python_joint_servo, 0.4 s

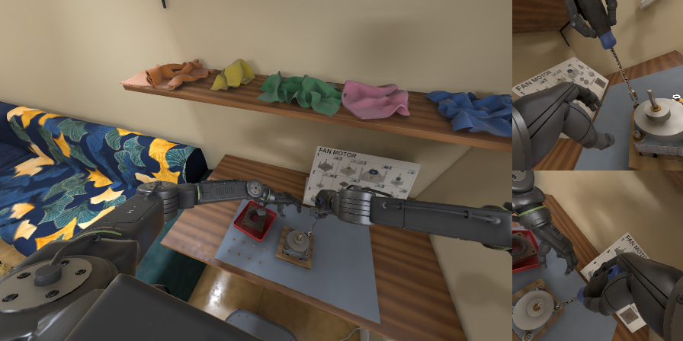R joints 92 38 -112 121 41 -63 86, 481 -73 264, 0 0 -100, 97 24 0, 23, tips 14 19 104, 20 55 106, 5 55 105, -9 36 47, -18 35 43. L joints 52 33 -83 79 118 -23 -50, 518 13 141, -4 -43 -90, -51 79 -35, 49, tips 13 -8 104, 20 -70 106, 5 -70 105, -8 -34 55, -18 -33 50. Torso joints 841. Base. Camera 131 27 753, 66 23 -71, 33 -94 0
right.servo_j([1.607, 0.662, -1.956, 2.107, 0.711, -1.108, 1.499])
right.gripper.move(0.023)
right.move_thumb(0.014, 0.019, 0.104)
right.move_index(0.020, 0.055, 0.106)
right.move_middle(0.005, 0.055, 0.105)
right.move_ring(-0.009, 0.036, 0.047)
right.move_little(-0.018, 0.035, 0.043)
left.servo_j([0.907, 0.584, -1.448, 1.377, 2.062, -0.408, -0.876])
left.gripper.move(0.049)
left.move_thumb(0.013, -0.008, 0.104)
left.move_index(0.020, -0.070, 0.106)
left.move_middle(0.005, -0.070, 0.105)
left.move_ring(-0.008, -0.034, 0.055)
left.move_little(-0.018, -0.033, 0.050)
torso.move(0.841)
base.move(0.000, 0.000, 0.000)

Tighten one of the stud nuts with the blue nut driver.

right.servo_j([1.601, 0.660, -1.957, 2.105, 0.703, -1.107, 1.503])
right.gripper.move(0.008)
right.move_thumb(0.014, 0.031, 0.102)
right.move_index(0.019, 0.047, 0.104)
right.move_middle(0.005, 0.051, 0.103)
right.move_ring(-0.008, 0.036, 0.047)
left.gripper.move(0.050)
left.move_thumb(0.013, -0.009, 0.105)
base.move(0.000, 0.000, -0.001)
